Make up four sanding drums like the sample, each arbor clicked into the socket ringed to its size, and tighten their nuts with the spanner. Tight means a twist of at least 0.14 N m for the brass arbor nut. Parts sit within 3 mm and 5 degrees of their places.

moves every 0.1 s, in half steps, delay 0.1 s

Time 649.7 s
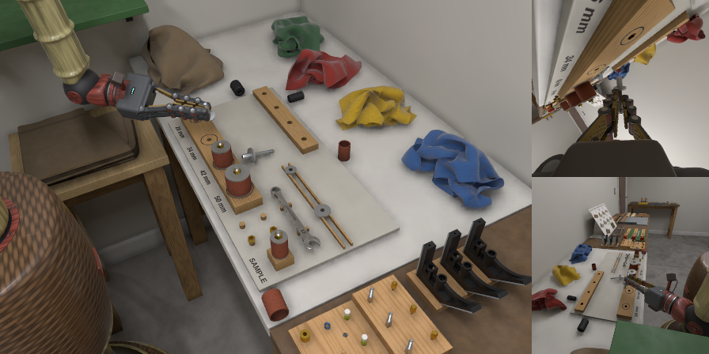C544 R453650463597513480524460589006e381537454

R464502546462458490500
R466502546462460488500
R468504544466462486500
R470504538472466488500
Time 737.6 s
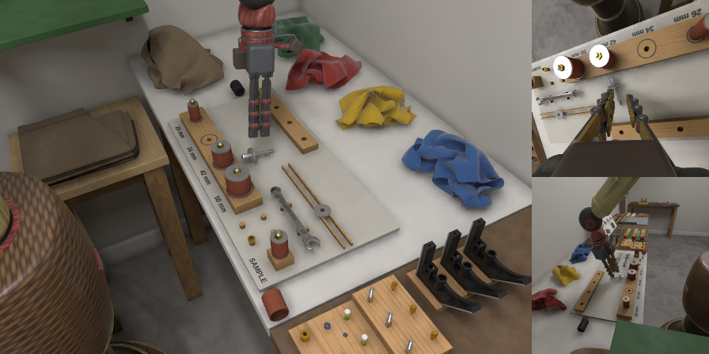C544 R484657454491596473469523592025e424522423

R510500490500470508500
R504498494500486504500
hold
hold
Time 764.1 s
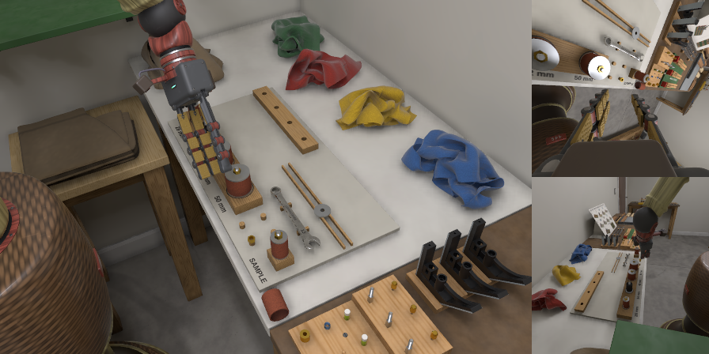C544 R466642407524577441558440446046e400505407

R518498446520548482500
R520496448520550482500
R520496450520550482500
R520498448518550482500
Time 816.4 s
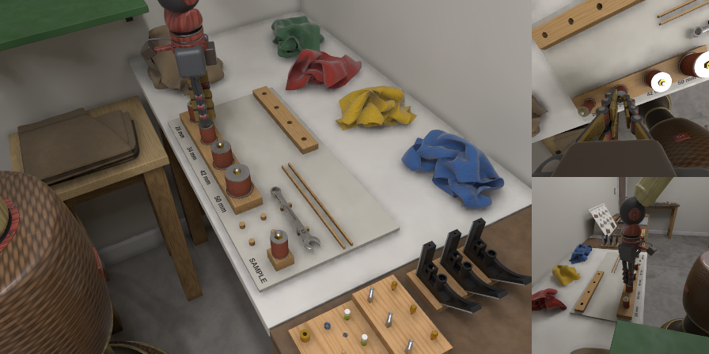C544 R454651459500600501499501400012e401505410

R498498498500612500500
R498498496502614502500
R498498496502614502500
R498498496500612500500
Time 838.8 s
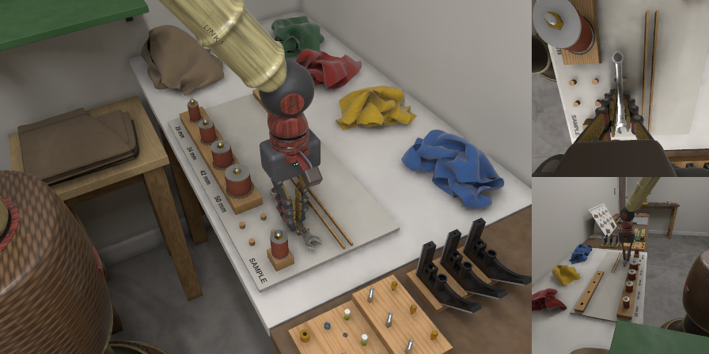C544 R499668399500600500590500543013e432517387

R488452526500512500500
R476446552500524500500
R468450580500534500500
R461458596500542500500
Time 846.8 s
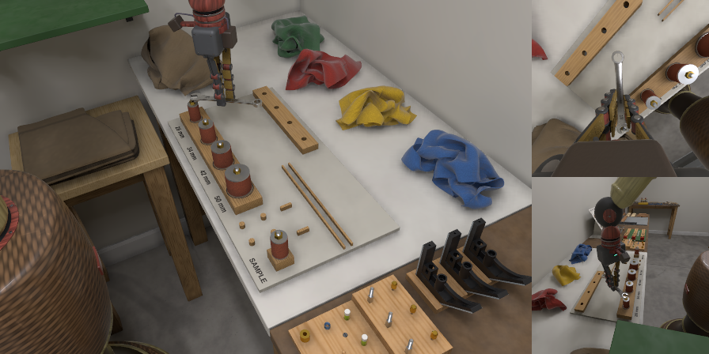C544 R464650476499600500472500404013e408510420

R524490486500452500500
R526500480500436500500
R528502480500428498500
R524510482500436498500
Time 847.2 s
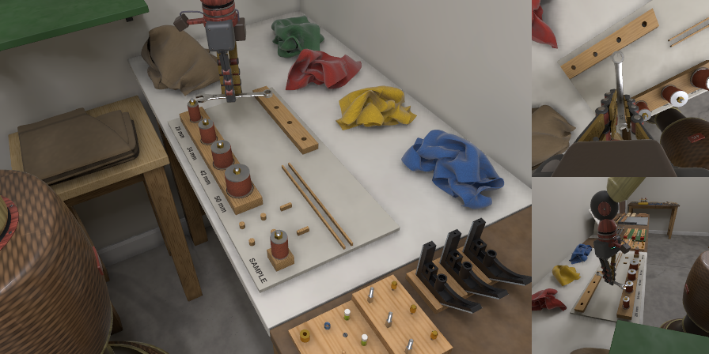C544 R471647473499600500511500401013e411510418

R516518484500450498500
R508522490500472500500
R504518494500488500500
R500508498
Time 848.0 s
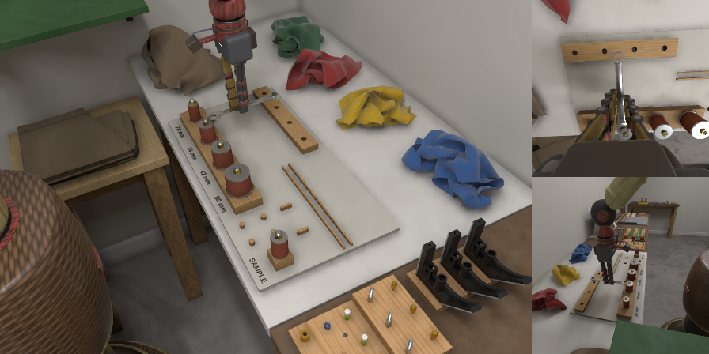C544 R474653471499600500542500409013e414513419

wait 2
R498496496
R494496492
R490496490
R488496490
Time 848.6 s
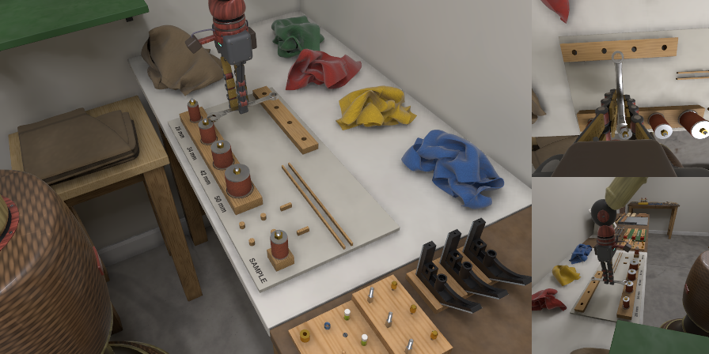C544 R474653470499600500541500409013e414513419

R490496490
R490498488500500502500
R492496490
R492496490
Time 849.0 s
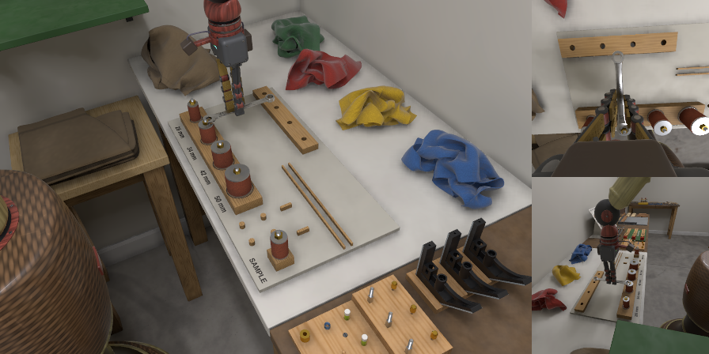C544 R472653469499600500541500409013e413512418

R492496492
hold
hold
hold
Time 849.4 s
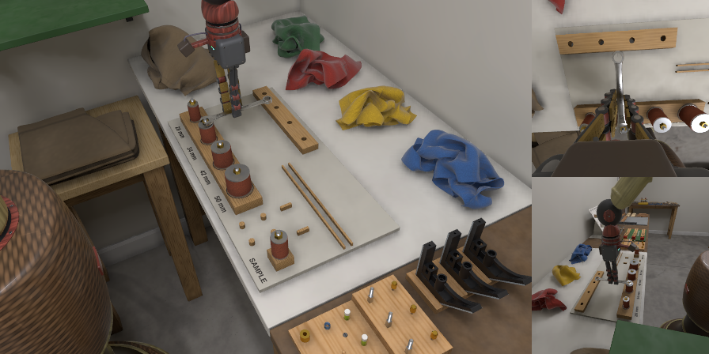C544 R470653468499600500541500409013e412511417

R502496494500508500500
R502496488500516500500
R504496486502520500500
R504496484502522500500
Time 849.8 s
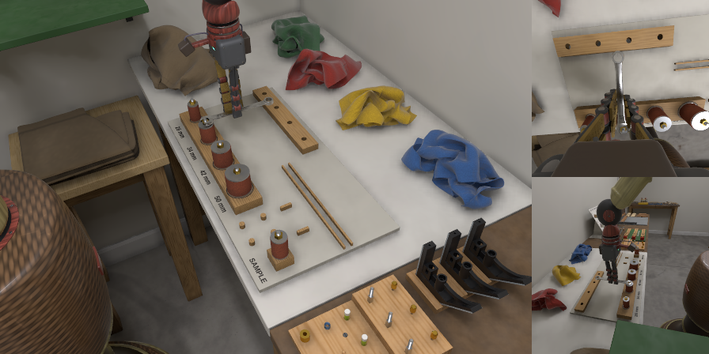C544 R471653467499600500536500407013e412511417

R504496482500524500500
R502496482498526500500
R502496480498528500500
R502496478500530500500
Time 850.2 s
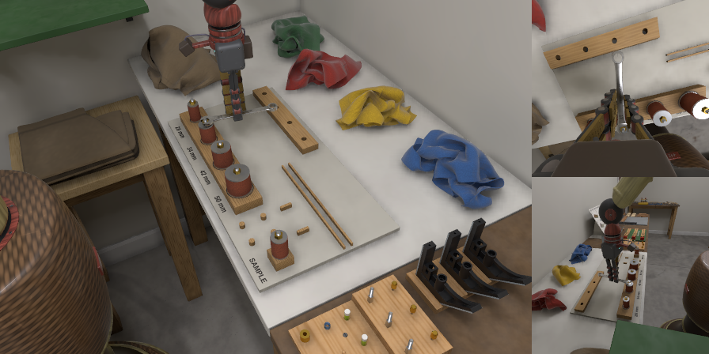C544 R472653463499600500517500401013e412511415

R500496478500530500500
R500496478498530500500
R498496480498530500500
R498496480500528500500
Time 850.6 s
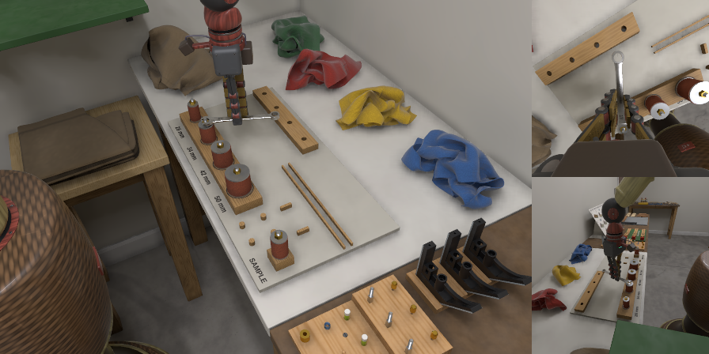C544 R472653460499600500497500400013e412510413

R496496482500526500500
R496498482500524500500
R496498484500522500500
R496498486500518502500
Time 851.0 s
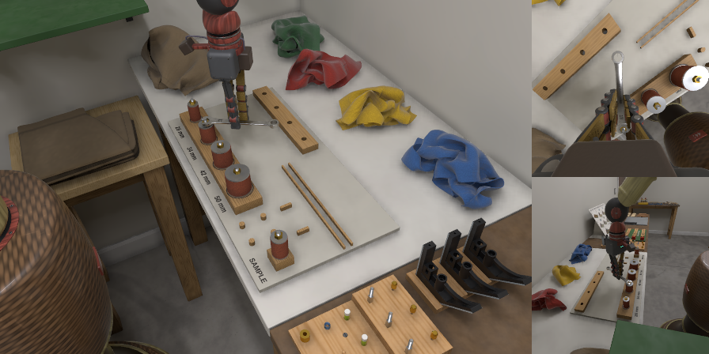C544 R472653456499600500476500403013e412509411

R498498490500512500500
R498496494
hold
hold
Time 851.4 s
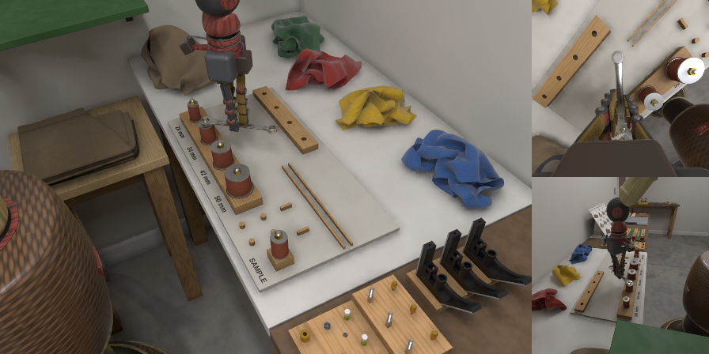C544 R472653455499600500469500405013e411509411

R498496498500500500500
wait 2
R498496494500506500500
R496498490500514500500
R494498486500520500500
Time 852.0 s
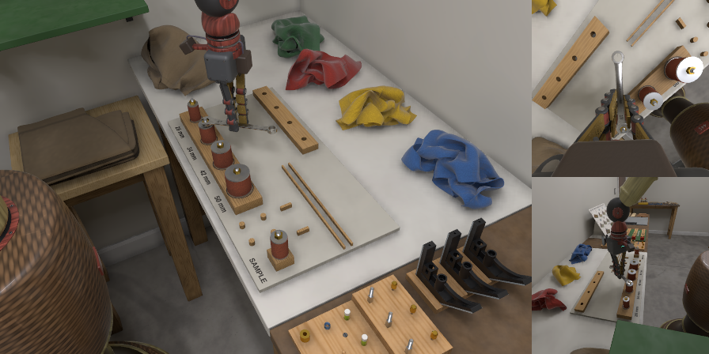C544 R471653454499600500465500406013e411508410

R494498484500524500500
R494498484500522500500
R494498488500518500500
R496498492500512500500
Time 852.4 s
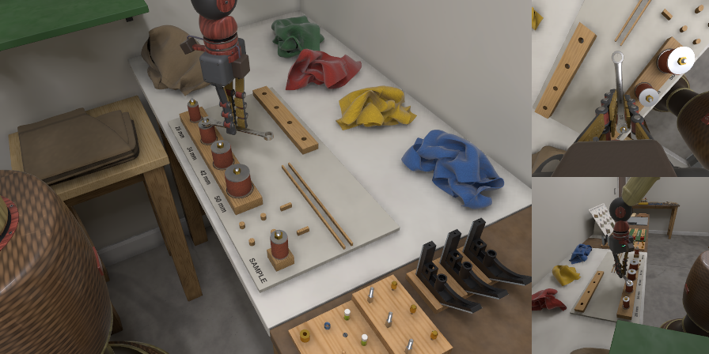C544 R471653452499600500453500412013e411508409

hold
R498498496
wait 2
R500496498500498500500
R502496500500494500500
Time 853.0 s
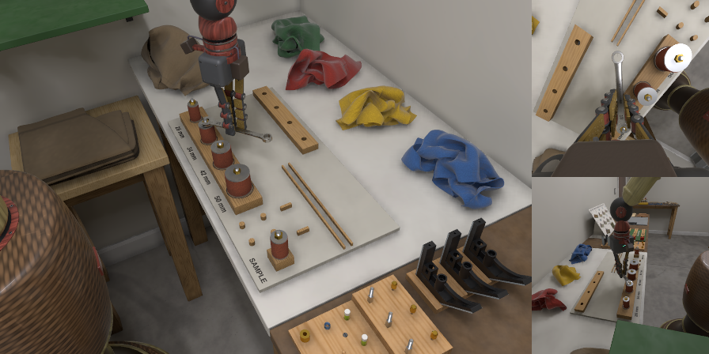C544 R470653452499600500451500413013e410508409

R506488500
R510476496500496500500
R514466496500494500500
R516464496500486500500
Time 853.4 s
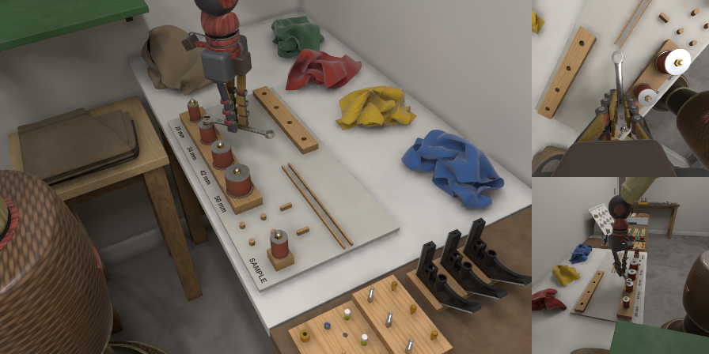C544 R472650452499600500454499411013e410507409

R508472502500464500500
R496484508500440500500
R490494514500426500500
R488498514502420500500
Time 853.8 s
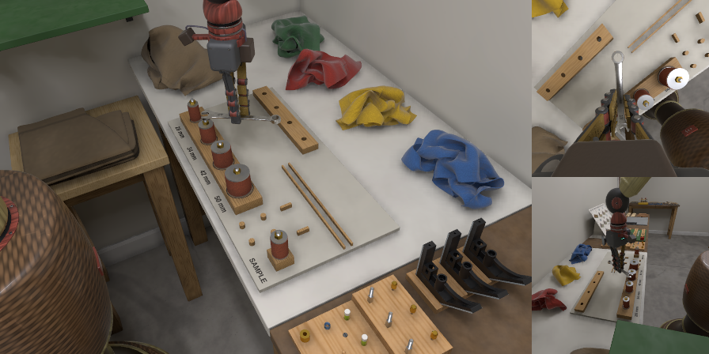C544 R473646453499600500485499401013e409506408

R488500512502416500500
R490502512502416500500
R490502514500416500500
R488502514500416498500
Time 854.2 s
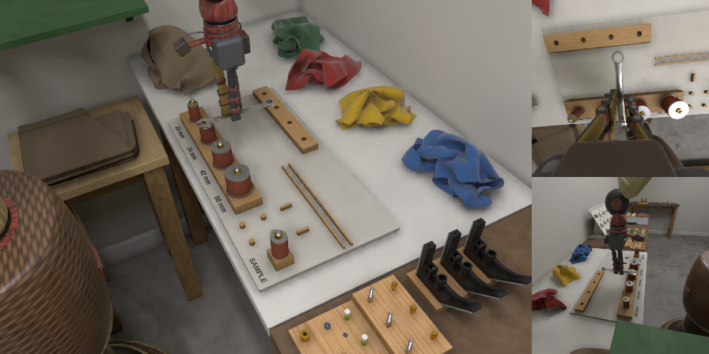C544 R471647457499600500551501414013e409506410

R488502514502416498500
R488502512502418500500
R492508510500428500500
R494514508500442500500
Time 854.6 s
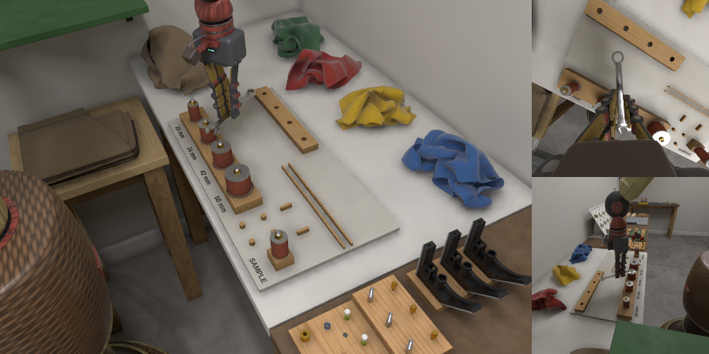C544 R469648460499600500590501457013e408507412

R496518504500464500500
R498518500
R498510498502496500500
hold
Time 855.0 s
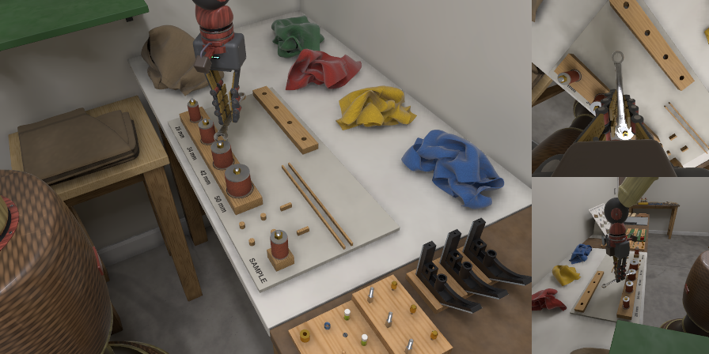C544 R468653461499600500596501472013e410509413

hold
R498496496
hold
hold
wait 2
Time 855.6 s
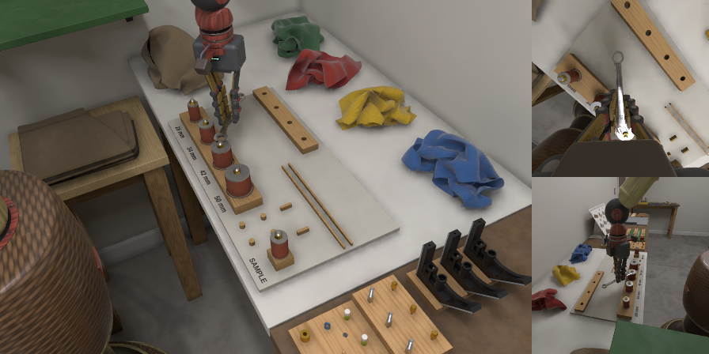C544 R468653461499600500596501473013e410509413

R498496494498500500500
R498496490
R498496488
R500494486
R500494486
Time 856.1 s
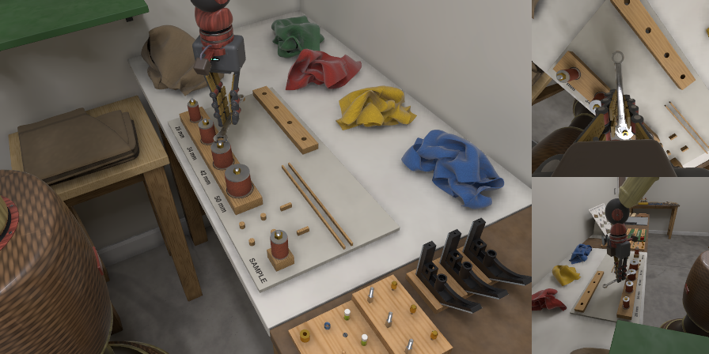C544 R468653460499600499596501473013e410509413

R498496486
R498496488
R498496488
R500496490
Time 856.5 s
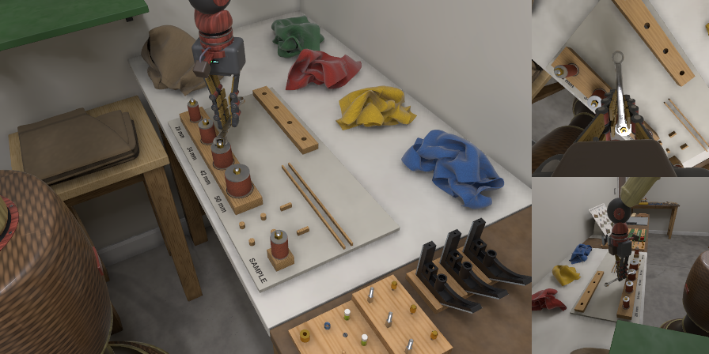C544 R468652457499600500596501473013e410508412

hold
R498498496
hold
hold
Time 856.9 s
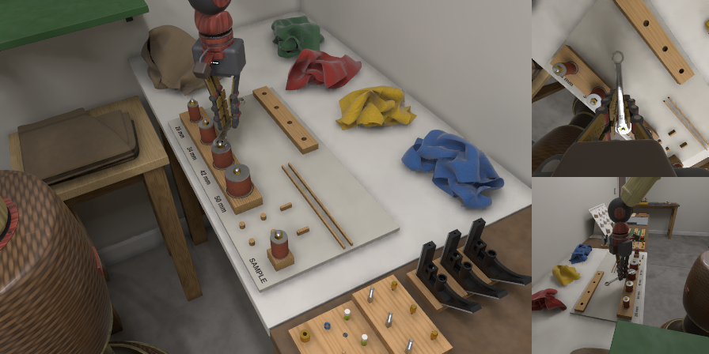C544 R468652456499600499596501473013e410508411

R500496498500500498500
R500496496
R502496496500506500500
R506496494500514500500
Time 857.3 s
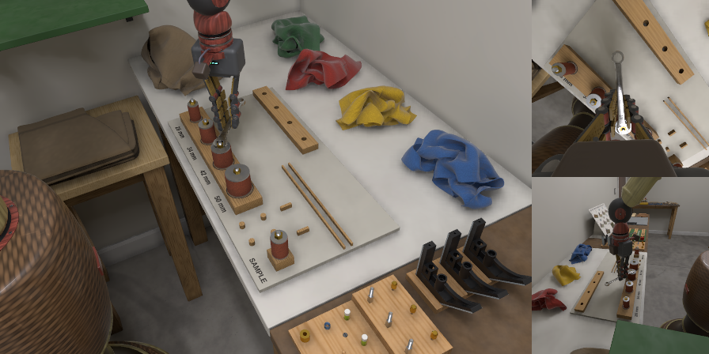C544 R468653456500600499596500473013e409508411

R510496494500518500500
R512496494500522500500
R512496492500524500500
R514496490500526498500
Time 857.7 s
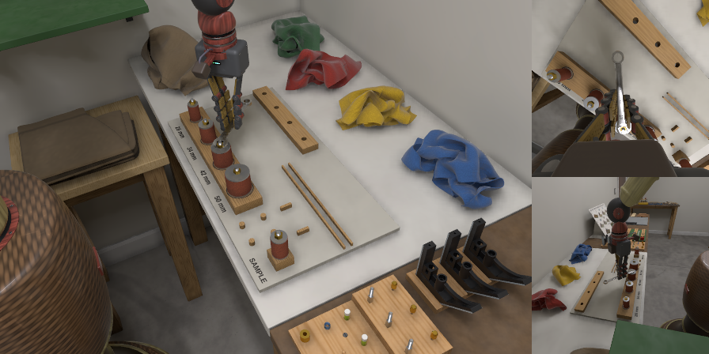C544 R470653456499600499592501461013e411509411

R514496490500528498500
R514496488500528498500
R514496488500528500500
R514496486500530500500
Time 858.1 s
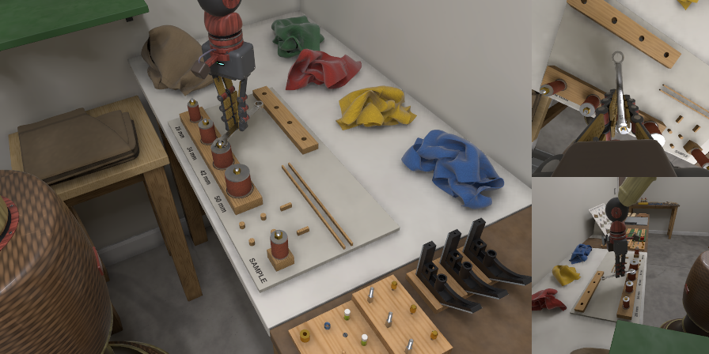C544 R474653454499600499581500441013e413509410

R514496486500530500500
R512496486500528498500
R510496486500526498500
R510496486500526498500
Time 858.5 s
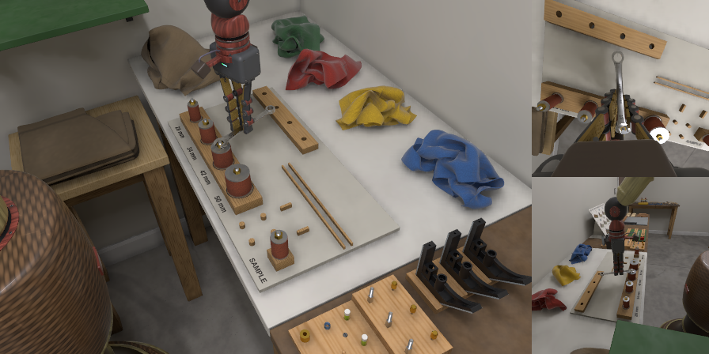C544 R476653452499600499567500426013e414509409

R510496486500526500500
R508496486500524500500
R506496486500522500500
R504496488500518498500
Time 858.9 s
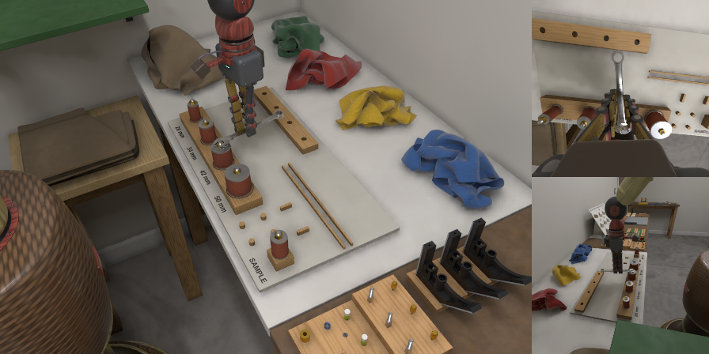C544 R478653449499600499554500416013e415510409

R502496492
R500496496500504500500
hold
hold
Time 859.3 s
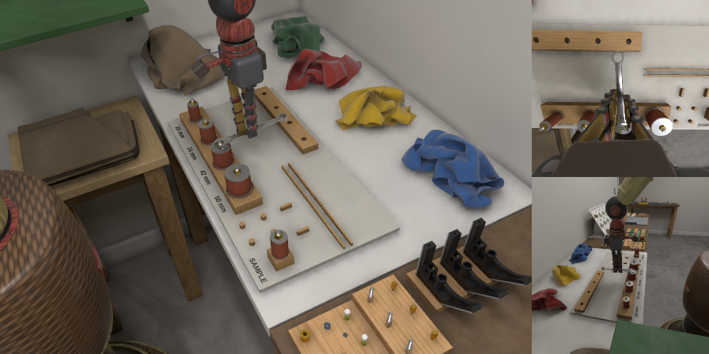C544 R479652448500600499547500412013e415509408

hold
R498496498500498500500
R498494502500494500500
R502488504
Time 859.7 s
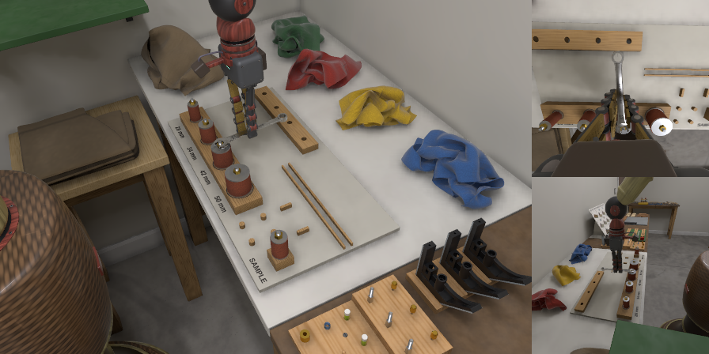C544 R479652448499600499548500412013e415510408

R506478506500496500500
R510468504500494500500
R512466498500488500500
R514480474502468500500
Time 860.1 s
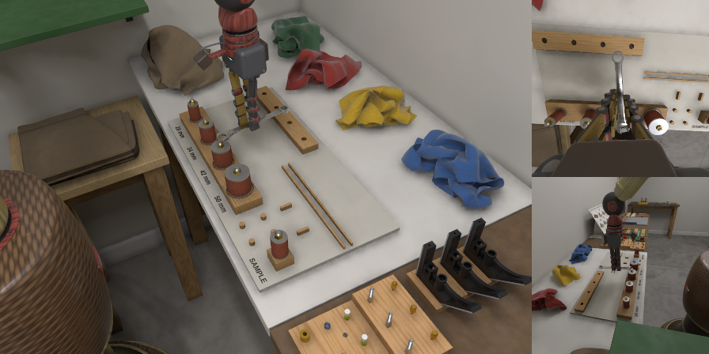C544 R481648450500600499552499415013e414509408

R512498450502448500500
R510514442500444500500
R508520450500452500500
R504522470500470500500
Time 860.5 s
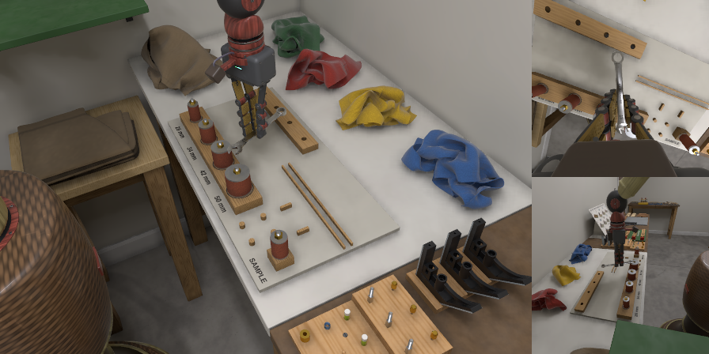C544 R483649441499600500578501438013e415508404

R500520488498488500500
hold
hold
hold
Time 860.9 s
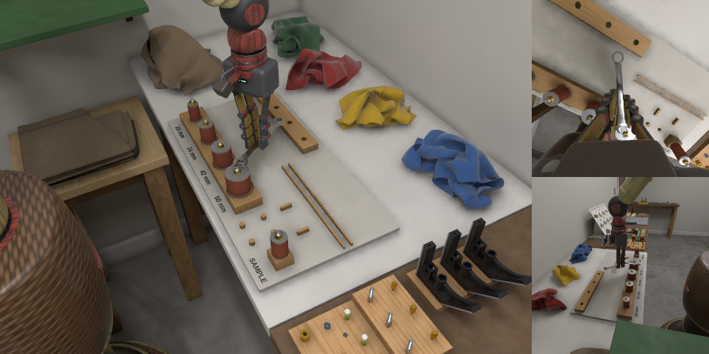C544 R484653439499600499584500445013e417509404

R498496496
R500498496
hold
R500498498
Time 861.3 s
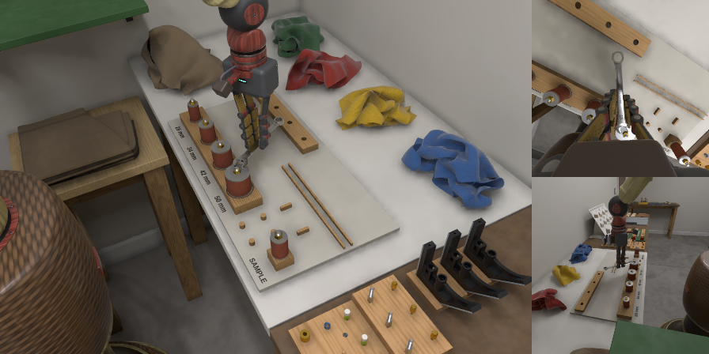C544 R484653439499600499584500445013e417509404

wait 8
R498496498
hold
hold
hold
R498494494502500500500
R496494490502498500500
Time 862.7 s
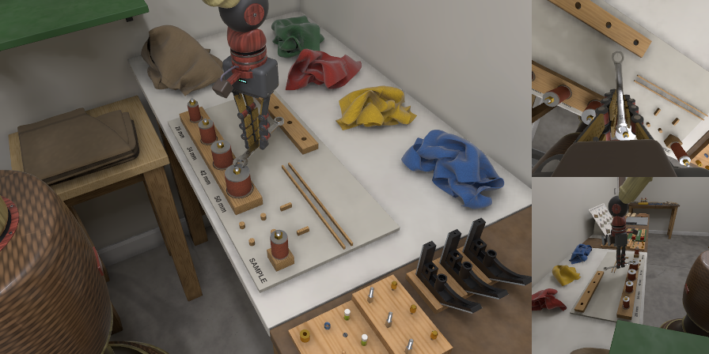C544 R484653439499600499584500445013e417509404

R494494488
R494496488
R494496488
R496496486
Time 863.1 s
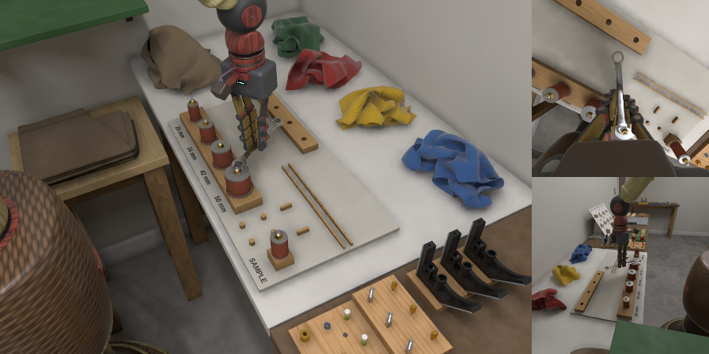C544 R483652437499600500584501446013e416508402

R496496486
R496496486
R496498490
R496498494
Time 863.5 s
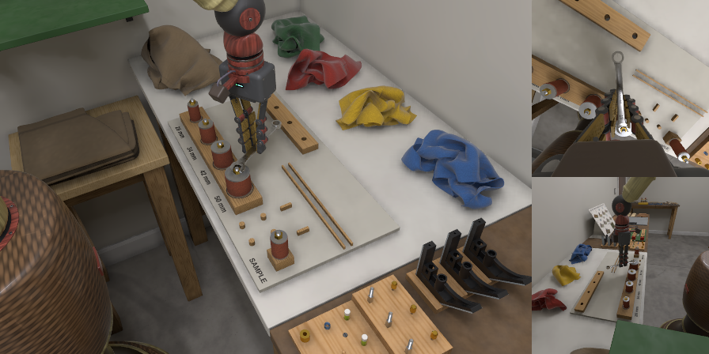C544 R482652434499600500584501446013e416508401

hold
hold
R502496494502508500500
R506496492502516500500
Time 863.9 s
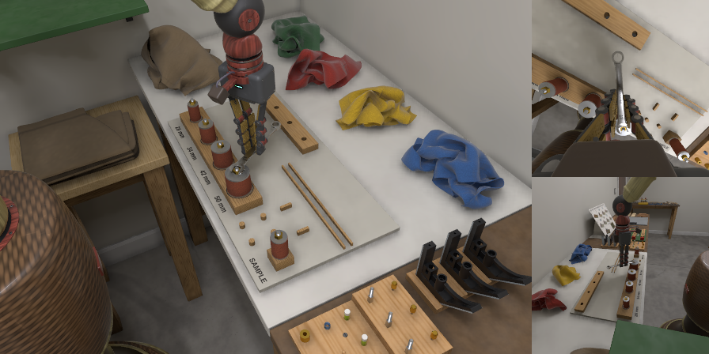C544 R482652434499600500584501446013e416508401

R508496490500520500500
R510498490500522500500
R510498488500524500500
R510496486500526498500
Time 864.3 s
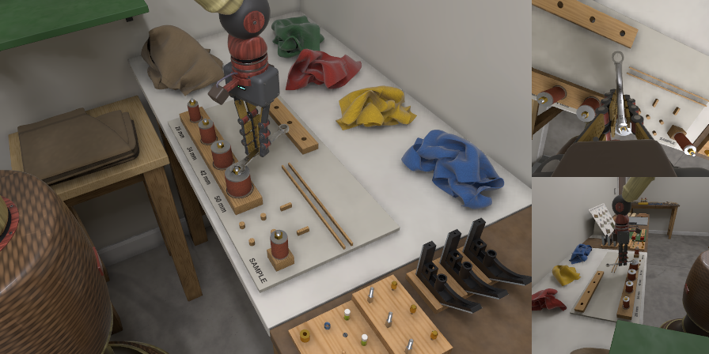C544 R484652433499600501575501433013e417508400

R510496486500528498500
R510496484500530500500
R510498482500530500500
R510498482500532500500
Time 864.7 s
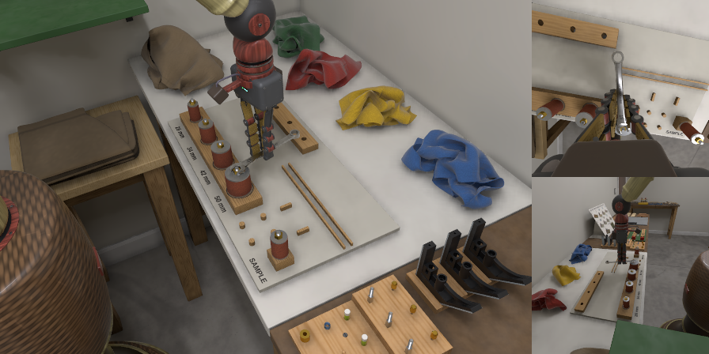C544 R487652430499600501559501419013e418509399

R508498482500530500500
R506498482500530500500
R506498482500530500500
R506498482500528500500
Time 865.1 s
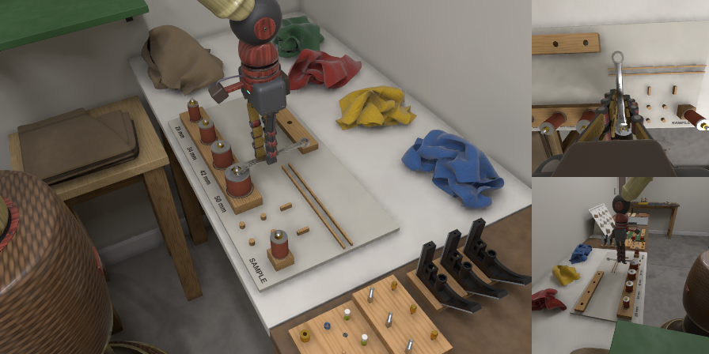C544 R489653427499600501540501408013e419509398

R504496482500526500500
R502496484500524500500
R502496484500522500500
R500498486500518500500
